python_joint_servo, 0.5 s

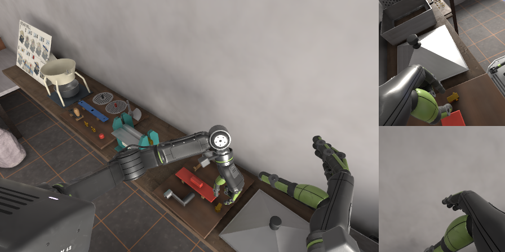R joints 59 45 -4 132 -117 75 -81, 435 -163 487, 38 90 -19, 91 -34 22, 96, tips 15 -12 123, 21 106 124, 4 106 125, -13 107 122, -28 104 102. L joints 66 11 -54 62 81 -94 -37, 507 21 69, -27 18 -95, -5 98 20, 13, tips 15 -27 124, 15 -66 125, 6 -44 74, -10 -40 66, -21 -39 59. Torso joints 372. Camera 116 -229 837, 52 51 -68, 68 -73 -3
right.servo_j([1.027, 0.791, -0.068, 2.297, -2.043, 1.307, -1.414])
right.gripper.move(0.096)
right.move_thumb(0.015, -0.012, 0.123)
right.move_index(0.021, 0.106, 0.124)
right.move_middle(0.004, 0.106, 0.125)
right.move_ring(-0.013, 0.107, 0.122)
right.move_little(-0.028, 0.104, 0.102)
left.servo_j([1.159, 0.185, -0.945, 1.080, 1.422, -1.635, -0.645])
left.gripper.move(0.013)
left.move_thumb(0.015, -0.027, 0.124)
left.move_index(0.015, -0.066, 0.125)
left.move_middle(0.006, -0.044, 0.074)
left.move_ring(-0.010, -0.040, 0.066)
left.move_little(-0.021, -0.039, 0.059)
torso.move(0.372)

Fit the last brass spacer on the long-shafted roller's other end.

left.servo_j([1.141, 0.185, -0.949, 1.073, 1.413, -1.619, -0.660])
left.gripper.move(0.012)
left.move_middle(0.006, -0.043, 0.074)
left.move_ring(-0.010, -0.041, 0.066)
